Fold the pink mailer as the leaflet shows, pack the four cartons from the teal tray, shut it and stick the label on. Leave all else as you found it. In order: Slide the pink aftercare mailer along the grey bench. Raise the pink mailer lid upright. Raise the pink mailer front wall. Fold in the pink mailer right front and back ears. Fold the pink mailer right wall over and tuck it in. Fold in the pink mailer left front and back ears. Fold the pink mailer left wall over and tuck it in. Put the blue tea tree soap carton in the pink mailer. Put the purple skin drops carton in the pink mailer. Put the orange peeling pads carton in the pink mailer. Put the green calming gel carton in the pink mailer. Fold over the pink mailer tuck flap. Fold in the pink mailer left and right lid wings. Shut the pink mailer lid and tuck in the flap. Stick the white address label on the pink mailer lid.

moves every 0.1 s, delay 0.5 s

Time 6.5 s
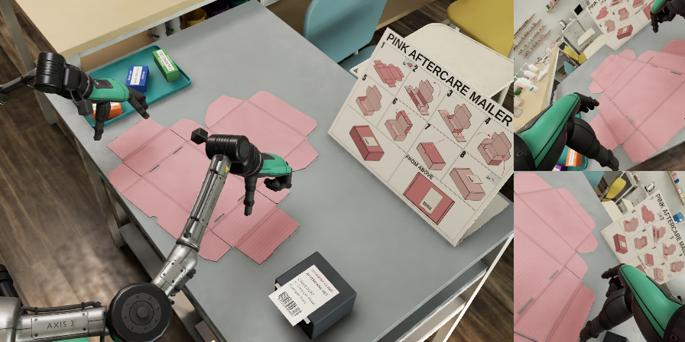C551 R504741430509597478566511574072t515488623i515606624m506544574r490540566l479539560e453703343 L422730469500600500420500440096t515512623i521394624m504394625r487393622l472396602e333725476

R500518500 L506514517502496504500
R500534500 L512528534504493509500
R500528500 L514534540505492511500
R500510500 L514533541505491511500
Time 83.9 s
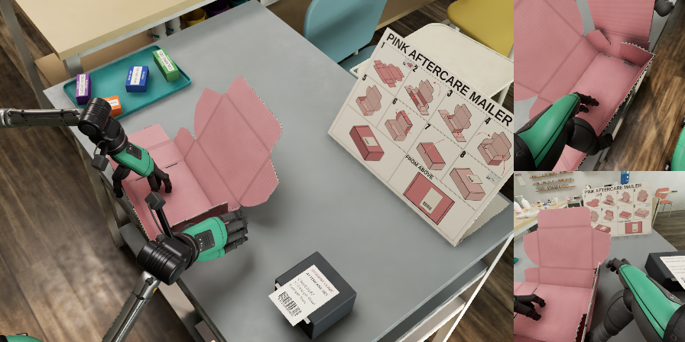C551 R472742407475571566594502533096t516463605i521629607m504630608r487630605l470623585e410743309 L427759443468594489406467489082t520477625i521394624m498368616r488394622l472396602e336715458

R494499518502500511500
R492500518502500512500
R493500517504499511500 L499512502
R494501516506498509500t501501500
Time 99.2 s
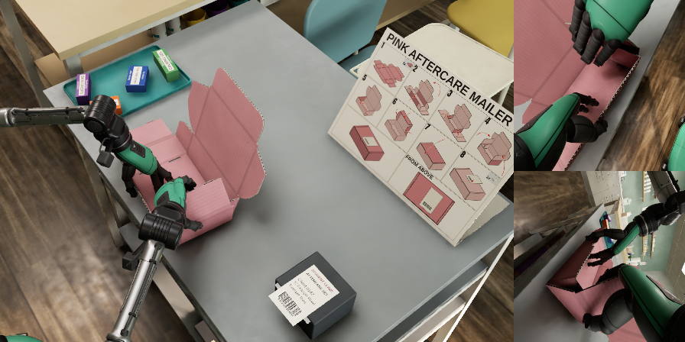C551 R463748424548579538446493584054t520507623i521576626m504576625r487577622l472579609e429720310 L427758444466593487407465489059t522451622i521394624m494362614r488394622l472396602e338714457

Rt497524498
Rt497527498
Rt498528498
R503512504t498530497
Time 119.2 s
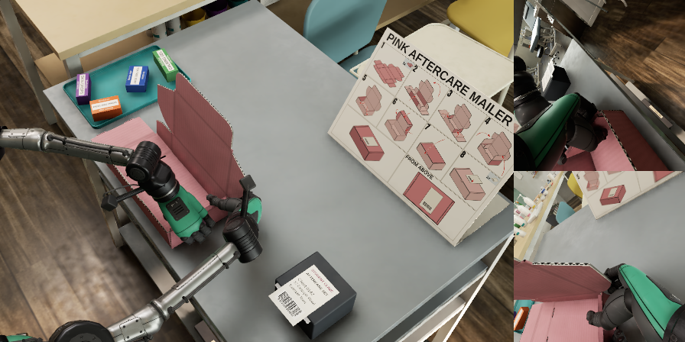C551 R481748432435541564576547546049t515515625i521579625m504579625r488579621l473582610e431712333 L461759419510593537443476578004t516464623i519445624m504446624r488443621l473437609e363700433

L498504503488504493500t501465481i498520490m501509495r501501500
L498503502488504493500i498520490l500502500
L498504502488505493500t502464480i499521490m500510495r500501500
L499505502491504495500t503464480i500523489m500511495r500501500l500502499
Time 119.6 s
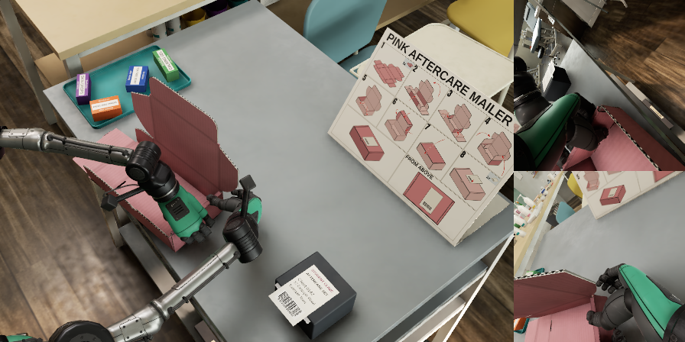C551 R481748432435541564576547546049t515515625i521579625m504579625r488579621l473582610e431712333 L462759418513593534443479579003t518464623i522444625m504447624r488445620l473439609e361701436

hold
L500504500499500500500i500525488m501512494r500503499l500501500
hold
R501500500
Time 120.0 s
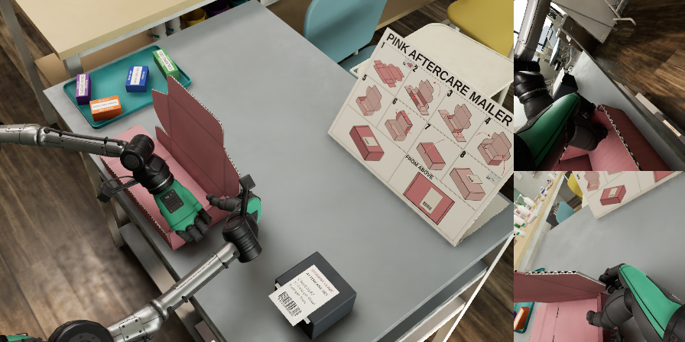C551 R481748432435541564576547546049t515515625i521579625m504579625r488579621l473582610e431712333 L461760419525595516447500585003t516463623i520444625m505445624r488446620l473441609e356707442

hold
L500505500
R500501501502500498500 Lt501471485i499519491m501510495l500501500
R498503502506500493500 Lt499478491i499515494m501508497r500501500
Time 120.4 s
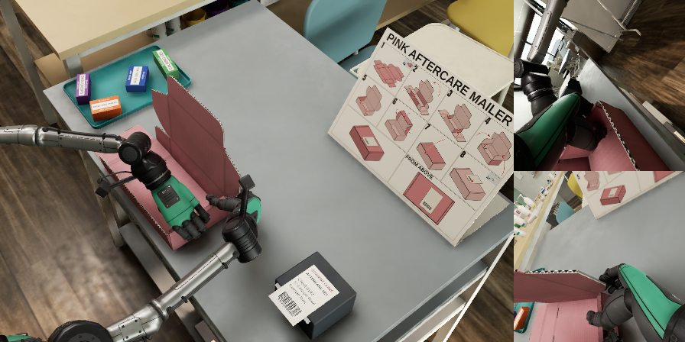C551 R481748432435541564576547546049t515515625i521579625m504579625r488579621l473582610e431712333 L461760419529595510449506586003t516462623i520444625m504445625r488445620l473443608e355708443

R497505501508500489500 Lt498484494i499512495m501506497
R497505501509501488500 L500505500t497488496i498510496m500505498
R497505501508501491500 Lt497490497i499509497
R499507501 Lt497491497i499508497r501500500
R500509501 Lt497492497i500507497m501504498
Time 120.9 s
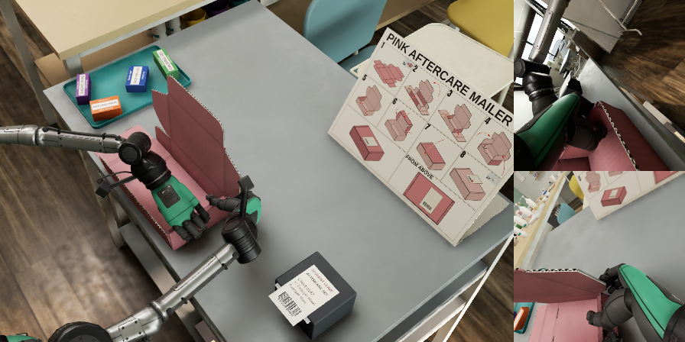C551 R481748433437541566577541548049t515515625i521579625m504579625r488579621l473582610e430714331 L461760419529595510449507586003t516462623i522444626m504445625r488446620l473444609e355709443

R500511501 Lt497493498m501503499r500499500
R500510500t497501499 Li500507498r499499501
Rt495502499 Lt497494498r499499501
Rt492503499 L500504501
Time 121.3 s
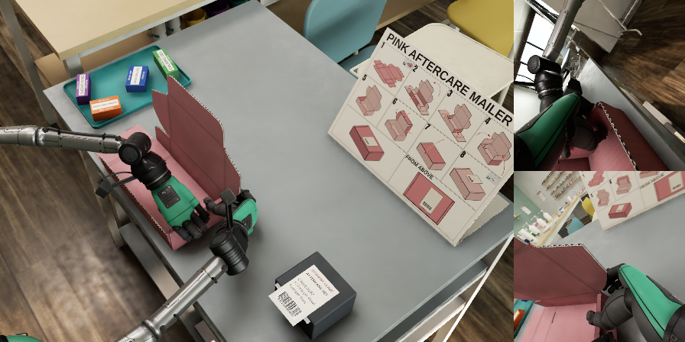C551 R480751433443542570582526551049t516515625i521579625m504579625r488579621l473582610e429719325 L461760419529595510449507586004t516464624i521444625m503445625r488446620l473444609e355709443

Rt491503500 Li499506498
Rt490504500 Lr500501500
Rt489504500
Rt488504499 Lt498494499
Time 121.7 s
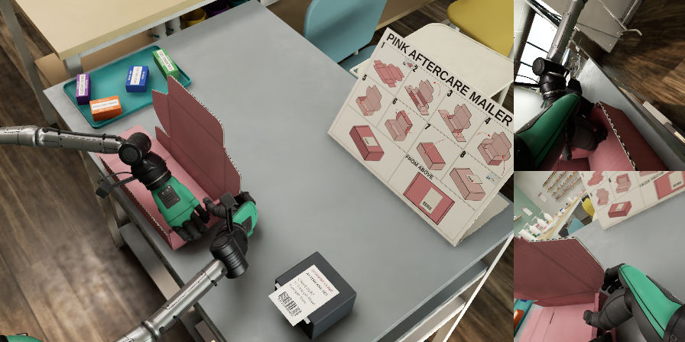C551 R480752433443542571582526551051t521513624i521579625m504579625r488579621l473582610e428720326 L461760418529595510449507586005t515464624i521444626m504445625r487445621l473444609e355709443

Rt488505499
R502499499t487498499i500506500m500506500r500506500l500506500 Lt499488496i500510496m500504498r500502499
R503486497t487497499 L500503501t500478491i500515494m500507497r501503499
R508477489t489496499e507489487 L500502501t501476490i499516493m500508496
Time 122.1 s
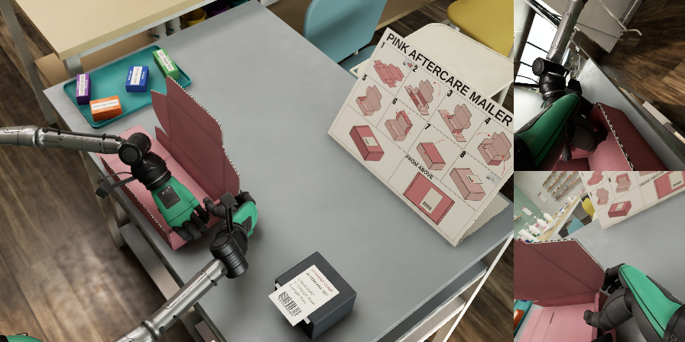C551 R479752433443542571582526551051t520513625i521579625m504579625r488579621l473582610e428720327 L461761418529595510449507586005t515465624i520444626m504445625r487445621l473444609e355709443

R514474478t495496499 Lt501476490i499517493m501509496
R519476469t504498500 L500501499m501509496
R522482464t508499501
R516485466500493495500t508500501 L498501498e498498504
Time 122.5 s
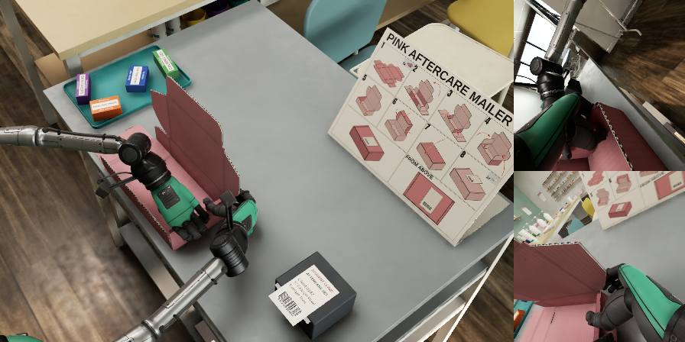C551 R480750433443542570582527551056t511512624i521583625m504583625r487584621l472587610e429719325 L461761418529595510449507586004t515464624i521444625m504445625r487446621l473444609e355709443

R502489472498483486500 L494501495500501500500e495499508
R491492478497476480500 L491501494
R488492479496473478500 L489501493500501500500
R486493478496473478500 L490501493500501500500
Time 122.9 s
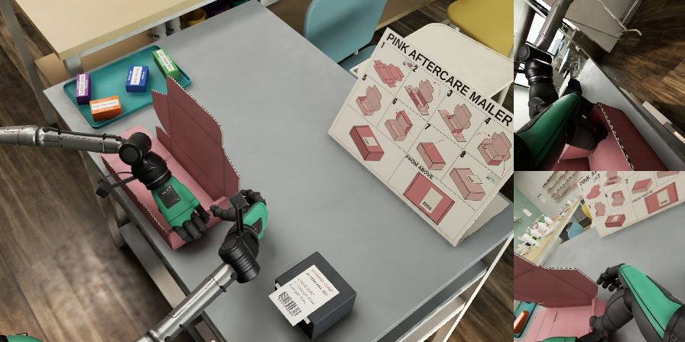C551 R488740421443542571582526551061t510509624i521585625m504585625r487585621l473588610e432715318 L461760418529595510449506586004t515464624i523445625m504446625r488447621l473444609e355708443

R486493478496473478500 L491501493500501500500
R486493478496473478500 L491501492
R485493478496473478500e503488490 L490501493500501500500
R484493478496473478500 L489501493t502474489i497514494
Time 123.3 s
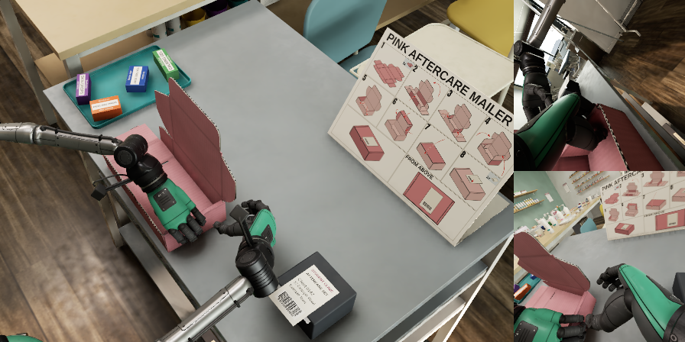C551 R486736409437560549567509574061t515509624i521585625m504585625r487585621l473588610e433711317 L458760416529595510450507586004t515464624i523446625m504446625r488446621l473444609e352709446

R484493477496473478500 L490500493500501501500
R484494477497473478500 L491500493
R484494477497474478500 L491500493500501500500
R487495483497480483500 L492500494
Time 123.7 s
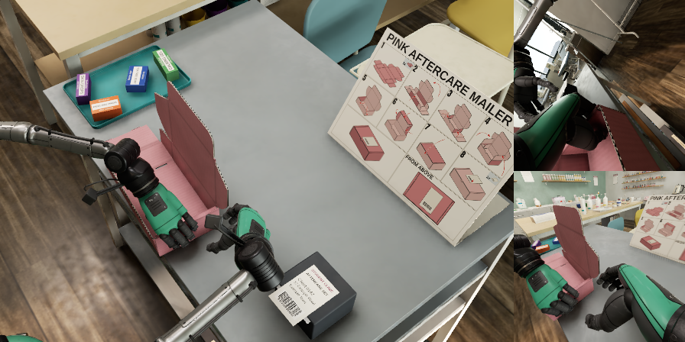C551 R481735400445580525539498592061t515509624i521585625m504585625r487585621l473588610e434708315 L455760413529595509451507587004t515465624i523446625m504446625r488445621l473444609e350709449

R493498492498490492500
hold
hold
hold
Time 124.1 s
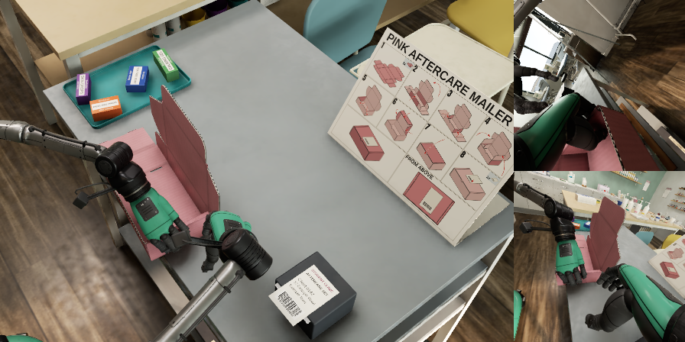C551 R475732389469595503498497600061t515509624i521585625m504585625r487585621l473588610e435704308 L451760410529595509452506588004t514464624i521446625m504446625r488445622l473444609e348710451

Lt504475489i499515493
L500500500500499500500t504470486i498518492m500510495r500504498l500501500
L500500500500495500500t506462479i498522488m501513493r500505498
L500500499500491500500t505461478
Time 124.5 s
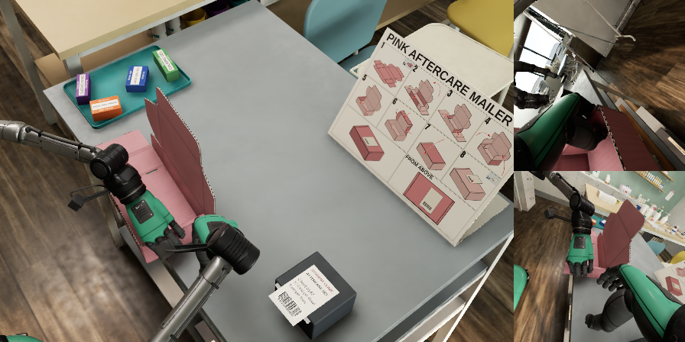C551 R473732386480598497484500599061t515509624i521585625m504585625r487585621l473588610e435704304 L449760409529595509453506588004t515464624i521446625m504446625r488445622l473444609e347710452

L500499499500490500500l500502499
L500498499500490500500i498522489r501506498l501502499
L500498499500493500500i499524488m499513493l500501500
hold
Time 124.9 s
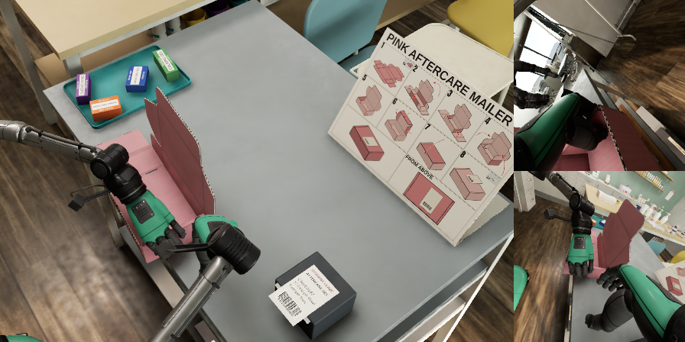C551 R473732386480598497484500599061t515509624i521585625m504585625r487585621l473588610e435704304 L449760409529595510450506586003t516465624i525447625m504446625r488446621l473444609e346710452

hold
Lm497514492l500501500
L500500500500501499500
L499500500500505499500
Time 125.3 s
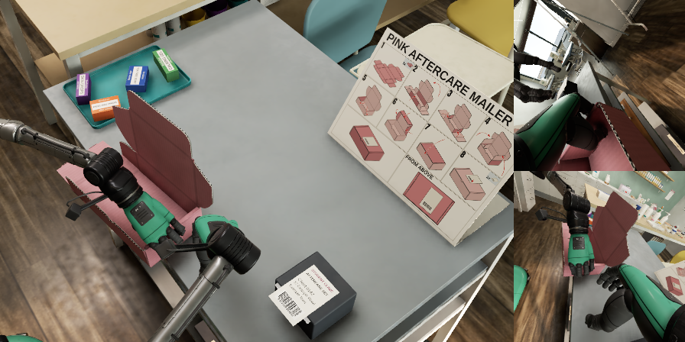C551 R473732386480598497485500599061t515509624i521585625m504585625r487585621l473588610e435704304 L449760409527595514439506579003t517463623i521445625m507446625r488448621l473446608e346709454

L499499500500509500500
L500499501500511500500
L500500501500510500500i498526487m497514492l500501500
L499500500500506500500e502498498
hold
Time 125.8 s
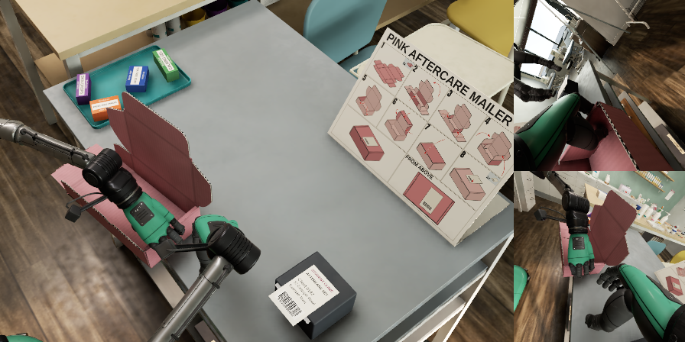C551 R473732386480598497485500599061t515509624i521585625m504585625r487585621l473588610e435704304 L449760409528595514439506579003t517463623i521445625m508446625r488448621l473447609e346709454

Lt501463479m496515491l500501500
hold
hold
Li497526486m499513492l500501500
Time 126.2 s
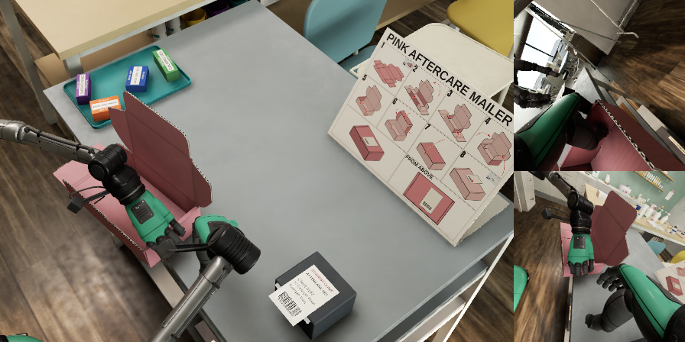C551 R473732386480598497485500599061t515509624i521585625m504585625r487585621l473588610e435704304 L449760409529595510451506587003t518463623i521444626m508447625r488450620l473447609e346710452

L501499501500501500500
L503499503500503500500m498514491
L504500503500504500500m496516490l500501500
L504500503500504500500m498514492
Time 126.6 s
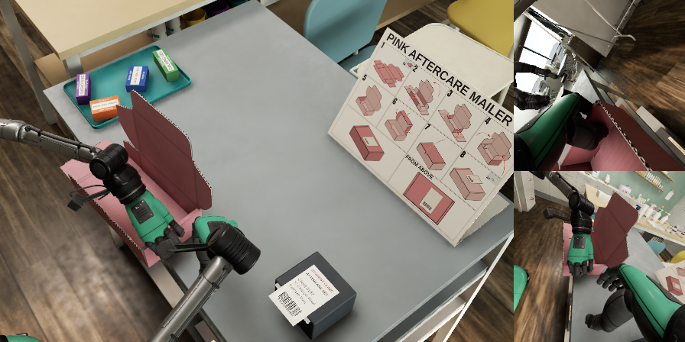C551 R473732386480598497485500599061t515509624i521585625m504585625r487585621l473588610e435703304 L449760409529595509453506588003t518463623i522444626m506447625r488450620l473449609e347709452

L503500502500503500500t501463480m501510495r500501500
Lm499512493
L500499500m498514492
Lm502511494r500503499
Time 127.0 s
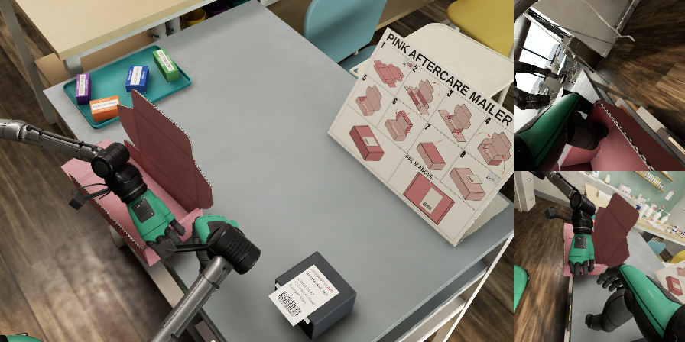C551 R473732386480598497485500599061t515509624i521585625m504585625r487585621l473588610e435703304 L450760410530595509455506589002t518463623i522444626m504447624r488450620l473449609e348709451

hold
L500500500t499480492i499514494m498507497r500501499
Lt499500500i499500500m498501499r500499500
Lt500501500i500499500m499499500l500499500
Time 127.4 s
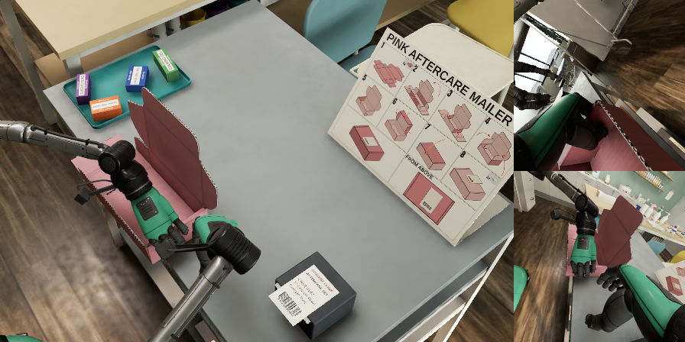C551 R473732386480598497485500599061t515509624i521585625m504585625r487585621l473588610e435703304 L451760410530595507458506591002t517463623i522444626m503447625r488449621l473450609e349709450

Lt500501500i500499500m499498500r500498500l500498500
Lt500501499i500498499r500497500l500497500
Lt499502499i500498499m500498499r500496500l500496500
Lt498508500i499492500m500491500r500491500l499490500
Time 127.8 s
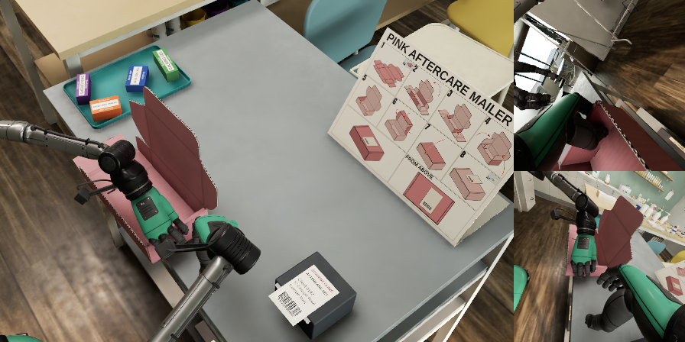C551 R473732386480598497485500599061t515509624i521585625m504585625r487585621l473588610e435703304 L451760410530595508458506591004t518464624i522444626m505447625r488449621l473450609e349709450

Lm500490500r500490500l499486500
Lt498504501i500496500r500491501
Li500499500l500493500
hold
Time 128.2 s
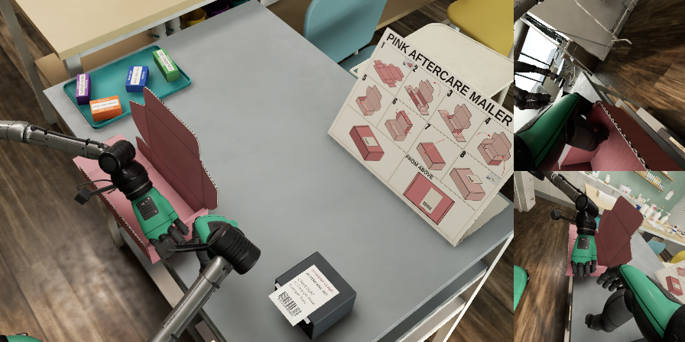C551 R473732386480598497485500599061t515509624i521585625m504585625r487585621l473588610e435703304 L451760410530595508458506591008t518466624i522441626m504445625r488447621l473448609e349709450

Lt500499500r500499500
hold
hold
hold
